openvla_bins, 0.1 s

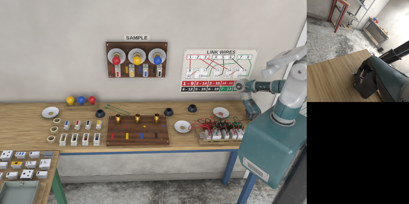R 583 108 1595, 0 83 55, 54 46 -70, 0, tips 18 38 106, 19 52 107, 7 44 69, -10 40 61, -21 39 56. Base. Camera 1916, 3 -78 -63

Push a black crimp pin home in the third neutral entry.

128 124 125 128 128 128 0 128 128 128 128 127 127 128 128 127 128 128 126 128 128 128 128 128 128
